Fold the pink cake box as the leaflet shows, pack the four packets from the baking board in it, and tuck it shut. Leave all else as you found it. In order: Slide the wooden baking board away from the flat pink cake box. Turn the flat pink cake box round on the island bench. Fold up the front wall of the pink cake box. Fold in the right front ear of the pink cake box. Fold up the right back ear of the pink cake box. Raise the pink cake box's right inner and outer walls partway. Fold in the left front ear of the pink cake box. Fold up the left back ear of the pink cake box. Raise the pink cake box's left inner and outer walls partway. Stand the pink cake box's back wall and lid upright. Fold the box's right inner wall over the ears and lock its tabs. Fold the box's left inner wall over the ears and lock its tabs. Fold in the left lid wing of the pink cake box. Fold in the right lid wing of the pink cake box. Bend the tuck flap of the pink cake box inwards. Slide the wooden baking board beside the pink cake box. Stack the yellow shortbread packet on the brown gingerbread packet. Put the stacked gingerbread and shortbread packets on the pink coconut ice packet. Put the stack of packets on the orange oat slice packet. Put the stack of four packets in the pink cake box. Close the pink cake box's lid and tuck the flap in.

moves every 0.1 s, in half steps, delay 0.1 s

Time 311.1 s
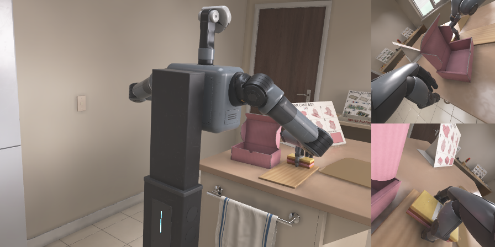C513 R655634655500600500564500577067t517505624i527589625m506588624r484589621e625578546 L555601697500600500403500477010t517466624i525439625m506440625r487460566e442558679

Rt500502500i500498500m500498500r500498500
Rt500508500i499493500m500492500r501492500
Rt500512500i499489500m500488500r501488500
Rt500512500i499489500m500488500r501489500
Rt500503500i500500499m500501500r500497500
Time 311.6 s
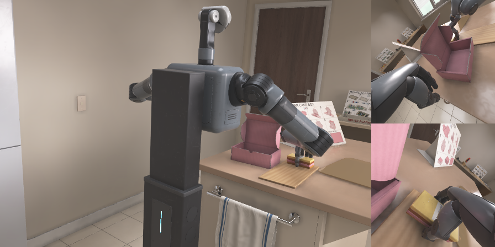C513 R655634655500600500564500577055t516509624i527581625m506581624r484580621e626578547 L555601697500600500403500477010t517466624i525439625m506440625r487460566e442558679

Rt501509500i500499500m500503500r500499500
Rt501516499i500495500m500501500
Rt501518499i499493500m500498500r500497500
Rt501520497i499490498m500493499
Ri499489498
